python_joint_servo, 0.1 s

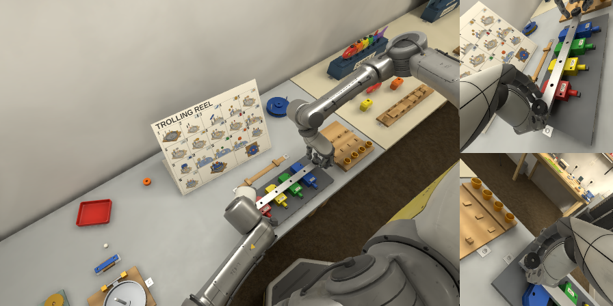R joints 65 46 -91 110 101 -85 -122, 434 -195 77, 0 1 -100, -96 -28 0, 37, tips 14 24 134, 26 77 135, 7 77 135, -11 43 71. L joints 21 54 -66 130 17 -55 40, 434 140 76, -2 0 -100, -73 69 1, 36, tips 14 -25 134, 26 -77 135, 7 -77 135, -11 -44 71. Torso joints 865. Base. Camera 157 421 952, 47 -35 -81, -60 -80 -1
right.servo_j([1.139, 0.798, -1.595, 1.923, 1.756, -1.492, -2.122])
right.gripper.move(0.037)
right.move_thumb(0.014, 0.024, 0.134)
right.move_index(0.026, 0.077, 0.135)
right.move_middle(0.007, 0.077, 0.135)
right.move_ring(-0.011, 0.043, 0.071)
left.servo_j([0.371, 0.942, -1.160, 2.275, 0.292, -0.961, 0.704])
left.gripper.move(0.036)
left.move_thumb(0.014, -0.025, 0.134)
left.move_index(0.026, -0.077, 0.135)
left.move_middle(0.007, -0.077, 0.135)
left.move_ring(-0.011, -0.044, 0.071)
torso.move(0.865)
base.move(0.000, 0.000, 0.000)

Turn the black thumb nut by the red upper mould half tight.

right.servo_j([1.183, 0.736, -1.675, 1.971, 1.636, -1.599, -2.324])
right.gripper.move(0.034)
right.move_thumb(0.014, 0.026, 0.134)
right.move_index(0.026, 0.074, 0.135)
right.move_middle(0.007, 0.074, 0.135)
left.servo_j([0.202, 0.735, -1.054, 2.276, -0.034, -1.327, 1.048])
left.gripper.move(0.033)
left.move_thumb(0.014, -0.027, 0.134)
left.move_index(0.026, -0.074, 0.135)
left.move_middle(0.007, -0.074, 0.135)
